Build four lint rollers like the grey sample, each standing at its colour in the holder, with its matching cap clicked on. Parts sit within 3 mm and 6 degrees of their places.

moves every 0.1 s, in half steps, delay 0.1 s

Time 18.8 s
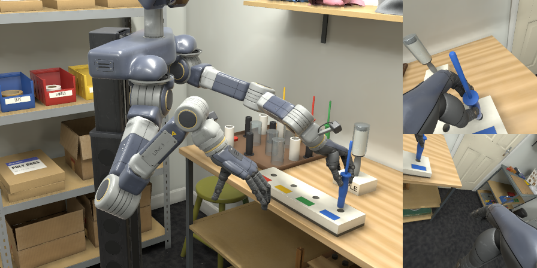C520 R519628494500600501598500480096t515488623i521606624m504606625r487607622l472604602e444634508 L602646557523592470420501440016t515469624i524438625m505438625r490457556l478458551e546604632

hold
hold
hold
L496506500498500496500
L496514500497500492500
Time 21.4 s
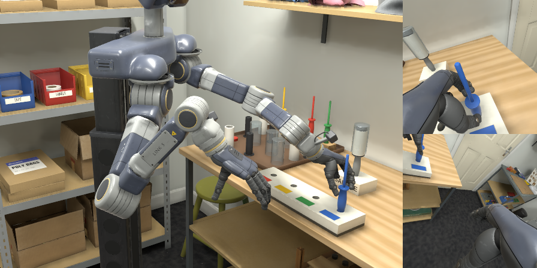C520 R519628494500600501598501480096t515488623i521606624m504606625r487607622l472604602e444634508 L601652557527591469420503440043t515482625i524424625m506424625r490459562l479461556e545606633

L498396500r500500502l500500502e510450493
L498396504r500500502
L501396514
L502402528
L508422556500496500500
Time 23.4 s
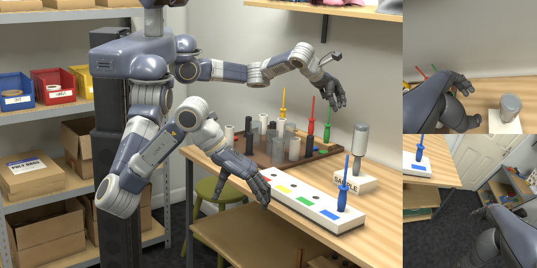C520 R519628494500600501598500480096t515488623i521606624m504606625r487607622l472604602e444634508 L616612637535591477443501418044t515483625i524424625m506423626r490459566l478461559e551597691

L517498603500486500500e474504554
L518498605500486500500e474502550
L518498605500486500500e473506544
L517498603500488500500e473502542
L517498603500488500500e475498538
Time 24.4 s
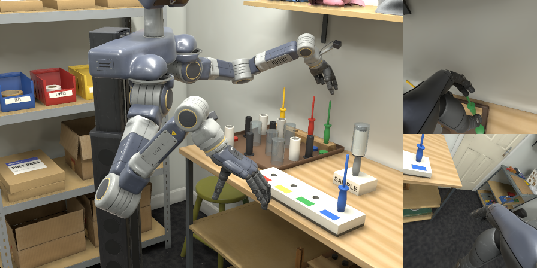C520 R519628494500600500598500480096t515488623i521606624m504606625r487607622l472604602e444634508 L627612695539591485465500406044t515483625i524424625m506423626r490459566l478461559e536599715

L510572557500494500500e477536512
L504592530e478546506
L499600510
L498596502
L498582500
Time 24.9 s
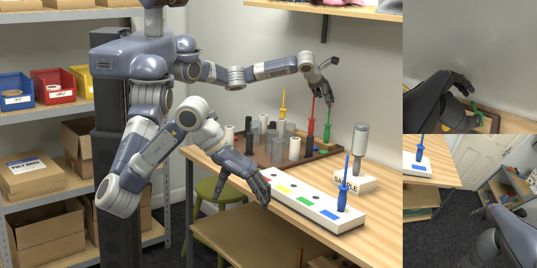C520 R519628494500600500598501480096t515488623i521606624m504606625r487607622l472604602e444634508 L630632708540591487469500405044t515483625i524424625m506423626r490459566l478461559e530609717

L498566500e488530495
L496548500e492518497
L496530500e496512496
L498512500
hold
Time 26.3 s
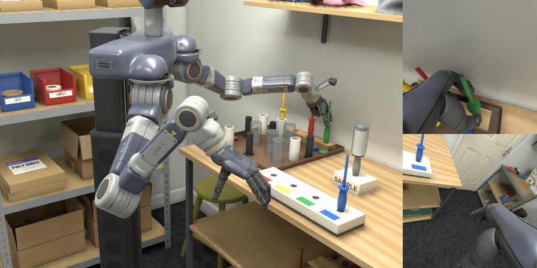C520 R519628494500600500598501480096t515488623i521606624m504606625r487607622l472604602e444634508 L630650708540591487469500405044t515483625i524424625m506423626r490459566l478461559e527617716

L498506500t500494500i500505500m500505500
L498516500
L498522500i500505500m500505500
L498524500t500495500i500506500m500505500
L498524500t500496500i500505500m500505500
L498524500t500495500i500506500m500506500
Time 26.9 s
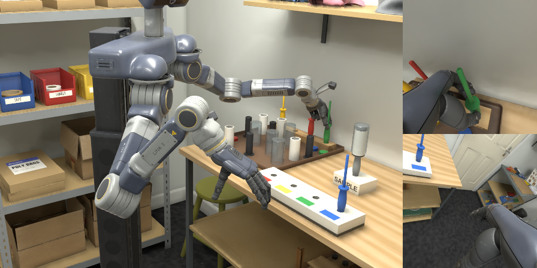C520 R519628494500600500598501480096t515488623i521606624m504606625r487607622l472604602e444634508 L629655708540591487469500405030t515476625i524431626m506430626r490459566l478461559e526620715

L498520500t500495500i500506500m500506500
L498514500t500495500i500506500m500506500
L498508500t500495500i500506500m500506500
L498506500t500499500i500502500m500501500
Lt501489497i499505498m500504498r500500499
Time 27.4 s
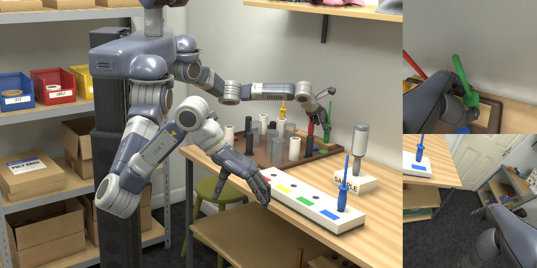C520 R519628494500600500598500480096t515488623i521606624m504606625r487607622l472604602e444634508 L630659708540591487469500405019t515471625i524438626m506437626r490459566l478461559e526621714

Lt502479493i498508497m499508496r500500497l501500497
Lt502473489i497512495m499512494
Lt502475490r500500497
L498498500t502475490i498514495m500514494r500500497l501499498
L498482500t502475491l501499498e502488506
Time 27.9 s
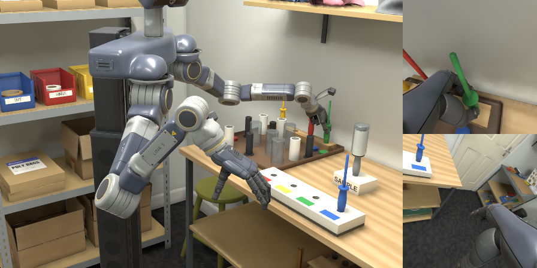C520 R519628494500600500598500480096t515488623i521606624m504606625r487607622l472604602e444634508 L630659708540591487469500405016t515469624i523439625m506437625r490459563l479461556e526622714

L498458498t502478492i498512496m500512495r500500497l500500498e507478510
L493432490t501482494i498509497m499510496l500500498e509472509
L488420475500502500500r500499497l500500498e513470507
L480442443500506500500l500499498e512486497
L472474416500510500500t502481494i498510497m500511496r500499498l500499498e509502489
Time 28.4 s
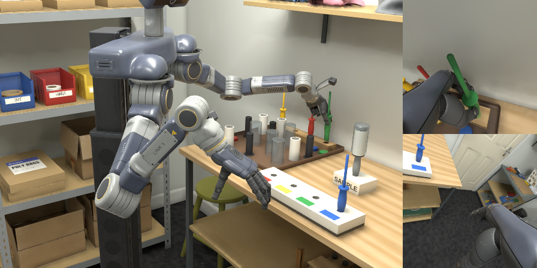C520 R519628494500600500598501480096t515488623i521606624m504606625r487607622l472604602e444634508 L628647705540591487468500405016t515469624i524439625m506437625r490459559l479460553e528616716

L469492404500512500500t503478492i498511496m500512495r500499498e511508485
L467496402500512502500t503476492i498513496m500513495l500499499e515508481
L467498400500514502500t503475490i498513495m499514494r499499499e516508477
L467496402500514500500r499499499e518506475
L467496404500514500500t502478492i498511496m500512495e522504472
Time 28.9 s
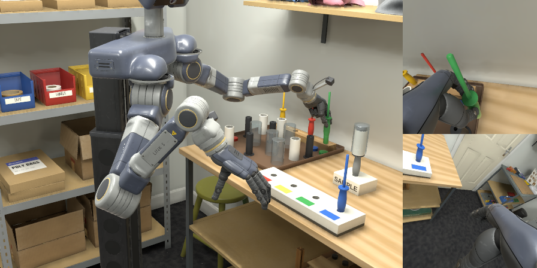C520 R519628494500600500598501480096t515488623i521606624m504606625r487607622l472604602e444634508 L620643679538591483458501409016t515469624i524439625m506437625r490458556l478458551e531618712

L467498404500514502500t502482494i498509497m500510496e524502468
L467498402500516502500e527502462
L467496402500516502500e527500460
L467496404500516502500e529498456
L467496404500516500500e529498452
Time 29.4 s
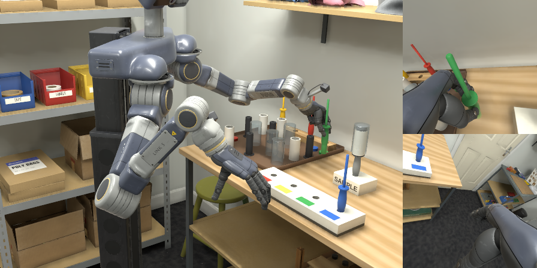C520 R519628494500600500598501480096t515488623i521606624m504606625r487607622l472604602e444634508 L611642649534591478444501417016t515469624i524439625m506438625r490457556l478458551e539618700

L467496404500516500500e528496448
L467496402500516502500e528494444
L467498402500514502500e528494438
L467496404500514500500e525494436
L467496406500516500500e521492434
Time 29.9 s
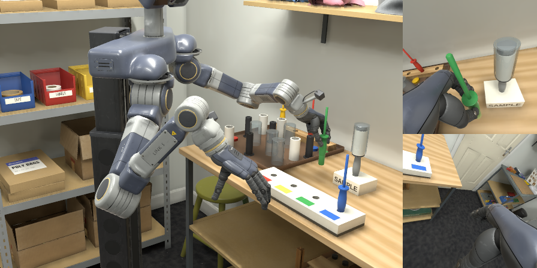C520 R519628494500600500598501480096t515488623i521606624m504606625r487607622l472604602e444634508 L603642624530592474434500425016t515469624i524439625m506438625r490457556l478458551e545617688

L467496404500514502500e519490430
L467496404500514502500e517486425
L467496404500514500500e511488425
L467496406500512500500e507488425
L470498412500510500500e503488426
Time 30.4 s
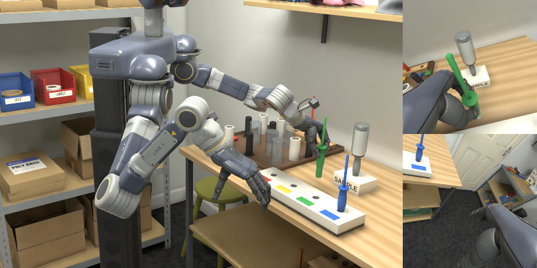C520 R519628494500600500598501480096t515488623i521606624m504606625r487607622l472604602e444634508 L594641596525592471424501435016t515469624i524439625m506438625r490457556l478458551e550614668

L475506428498508500500t502479493i498511496m500511495e498494440
L480516447498506500500t502482495i499510497m500510496
L488522473i499509497
L495522492
L498512500500502500500t502481494
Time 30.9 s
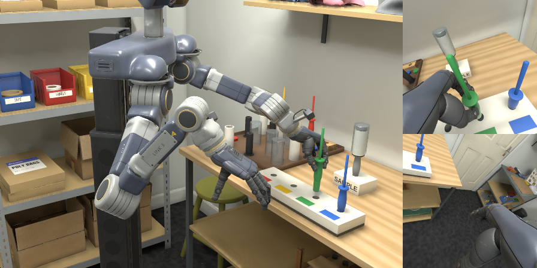C520 R519628494500600501598500480096t515488623i521606624m504606625r487607622l472604602e444634508 L588644578523592470420500440016t515470624i524440625m506438625r490457556l478458551e549614653

hold
hold
L498508502498500500500
L500516504496500500500
L500518504
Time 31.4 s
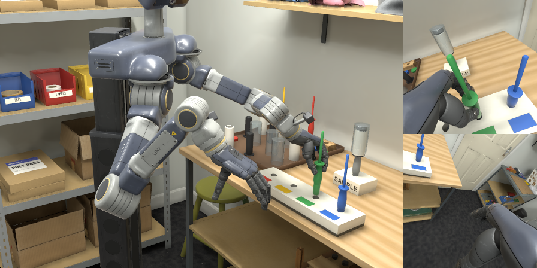C520 R519628494500600500598500480096t515488623i521606624m504606625r487607622l472604602e444634508 L588647578523592469420500440016t515470624i524440625m506438625r490457556l478458551e549615654

L498518504498500498500
L498526502
L498530502
L498526502e496506502
L498520504
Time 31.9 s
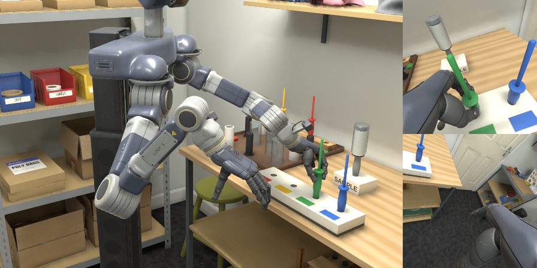C520 R519628494500600501598500480096t515488623i521606624m504606625r487607622l472604602e444634508 L588654578523592468420499440016t515470624i524440625m506438625r490457556l478458551e547619655

L498512504
hold
hold
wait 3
L500498504
hold
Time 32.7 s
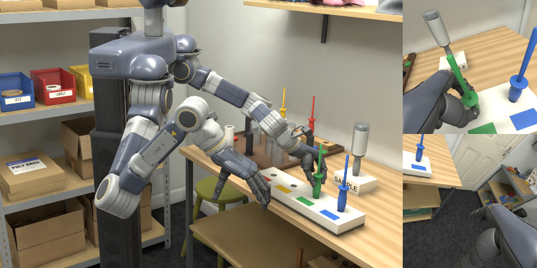C520 R519628494500600501598500480096t515488623i521606624m504606625r487607622l472604602e444634508 L588657578523592468420499440016t515470624i524440625m506438625r490457556l478458551e547620655

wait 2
L498500502t501490497i499505498m500505498
Lt501500500i500501500m500501500
Lt500502500i500498500m500498500
L498500502t500502500i500497500m500497500
Lt500503500i500496500m500496500
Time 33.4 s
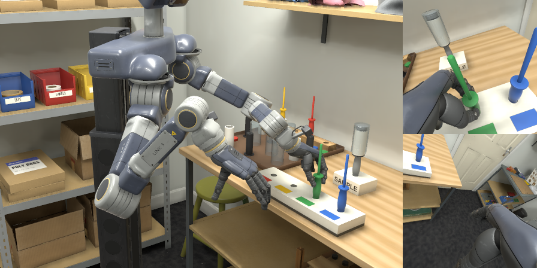C520 R519628494500600501598500480096t515488623i521606624m504606625r487607622l472604602e444634508 L588657578523592468420499440019t515472625i525439626m506437626r490457556l478458551e547620656

L498498502t500507500i500491500m500492500r500501502l500501501
L498494502t500510500i500487500m500489500r501503503l501503503
L498488502i499489500r500502506l500501504
L498474502r500501504l500501503
L498458502r500500503l500499504
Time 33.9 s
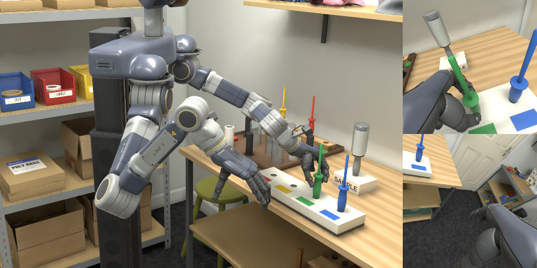C520 R519628494500600501598501480096t515488623i521606624m504606625r487607622l472604602e444634508 L588656578523592468420499440042t515482625i524424625m506425626r490460560l478460554e547619655

L498430502r500500502l501501504e516466493
L498406502r500500502l501501504e519452489
L498394502r500500502e517448485
L498390506r500500502e515448485
L499394518r500500502e516446497
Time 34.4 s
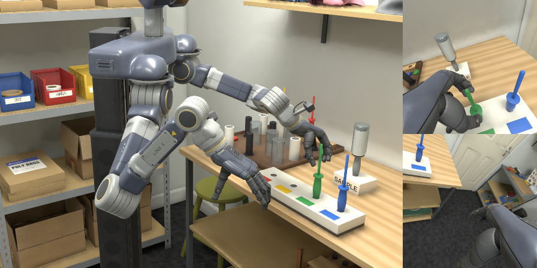C520 R519628494500600501598501480096t515488623i521606624m504606625r487607622l472604602e444634508 L588636578523592468420499440044t515483625i524423625m506424626r490460563l479461559e551610653

L499402536r500500502e515452513
L501422564500498500500e513470539
L500446590500496500500e511476567
L501470604500496500500e509468598
L502490610500496500500e502458614
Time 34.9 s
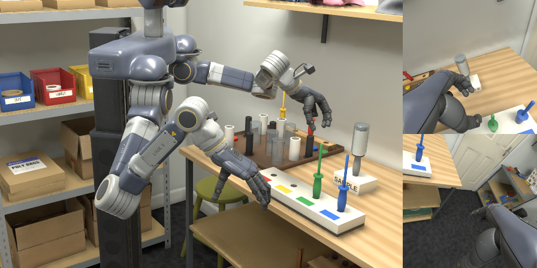C520 R519628494500600501598501480096t515488623i521606624m504606625r487607622l472604602e444634508 L588612591524592468421500439044t515483625i524423625m506424626r490460566l479461559e555599661

L502498610500496500500e491454621
L500498610500496500500e477452622
Re502498500 L500498610500496500500e468474611
L500498610500496500500e459500601
L500500610500496502500e452516592
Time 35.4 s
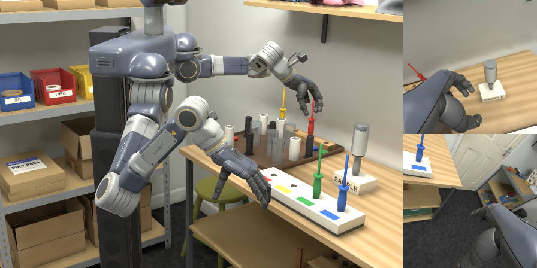C520 R519628494500600501598501480096t515488623i521606624m504606625r487607622l472604602e444634508 L589611621526591469423500436044t515483625i524423625m506424626r490460566l479461559e550588694

L502498610500494500500e444518590
L502498610500494500500e438522585
L500498610500494500500e431520577
L500498608500494500500e427520571
L500498608e422520564
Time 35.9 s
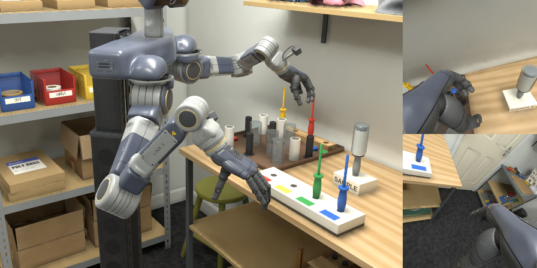C520 R519628494500600501598501480096t515488623i521606624m504606625r487607622l472604602e444634508 L590611652527591470426499433044t515483625i524423625m506424626r490460566l479461559e534593718

L500500608500496500500e422522554
L502498610500494498500e421520546
L502498610500494498500e424520536
L500498608500494500500e426518531
L500498608500494500500e433516523
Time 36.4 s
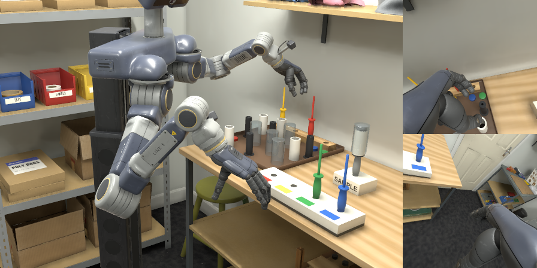C520 R519628494500600501598500480096t515488623i521606624m504606625r487607622l472604602e444634508 L590611682529591471429500429044t515483625i524423625m506424626r490460566l479461559e512599733

L500498608500494500500e441516516
L500498608500494498500e447514512
L502498608500494498500e453512509
L500498608e458508507
L500498608500496500500e468504504
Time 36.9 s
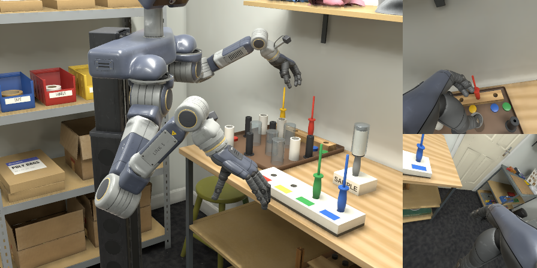C520 R519628494500600500598500480096t515488623i521606624m504606625r487607622l472604602e444634508 L591610712531591472433499426044t515483625i524423625m506424626r490460566l479461559e496603737

L500498608500494498500e474500504
L502498608502494498500
L500500608502494500500
L500504606
L499520600500496498500e496502500
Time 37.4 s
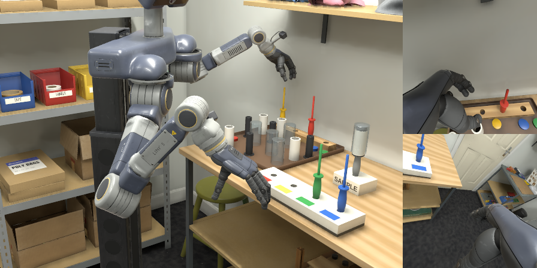C520 R519628494500600500598500480096t515488623i521606624m504606625r487607622l472604602e444634508 L592610746532591473436499423044t515483625i524423625m506424626r490460566l479461559e490603738

L500542590500496498500e496510498
L499570566e495530492
L499592538e491546487
L499604516e489554483
L498602504e488556479
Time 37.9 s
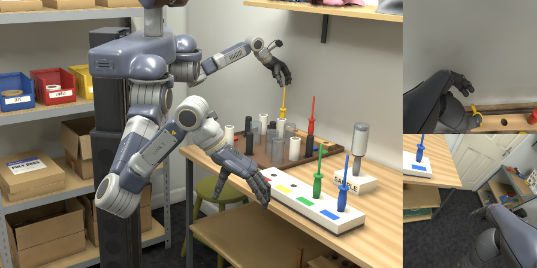C520 R519628494500600500598500480096t515488623i521606624m504606625r487607622l472604602e444634508 L592625764533591473437499422044t515483625i524423625m506424626r490460566l479461559e488609737

L498588498e491548481
L498570498e493536484
L498550498e495524488
L498532498
L498516500
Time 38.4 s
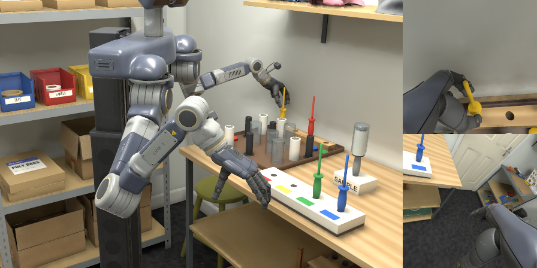C520 R519628494500600500598500480096t515488623i521606624m504606625r487607622l472604602e444634508 L592648764533591473438500422044t515483625i524423625m506424626r490460566l479461559e486620732

hold
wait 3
L498498498
L498496496
hold
hold
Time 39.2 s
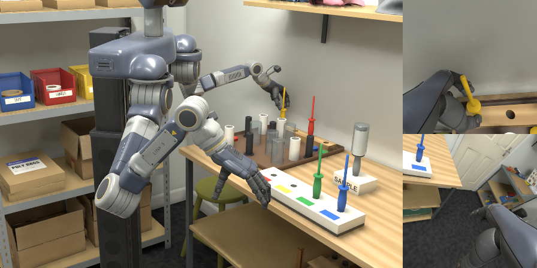C520 R519628494500600500598500480096t515488623i521606624m504606625r487607622l472604602e444634508 L592650764533591474438500422044t515483625i524423625m506424626r490460566l479461559e486621732

hold
L498508500t500494500i500505500m500506500
L498516500
L498522500i500505500
L498524500t500495500i500505500m500506500
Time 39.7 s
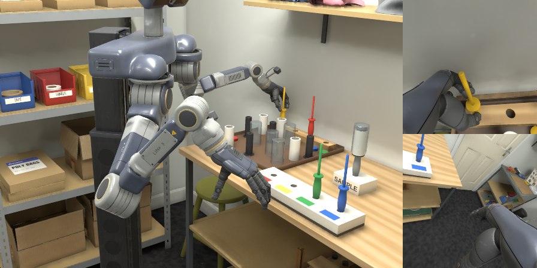C520 R519628494500600500598500480096t515488623i521606624m504606625r487607622l472604602e444634508 L592652764533591473438500422035t515478625i524428625m506429626r490460566l479461559e486622731

L498524498t500495500i500505500m500506500
L498524498t500495500i500505500m500506500
L498520500t500495500i500506500m500506500
L498514500t500495500i500505500m500506500
L498508500t500495500i500506500m500506500
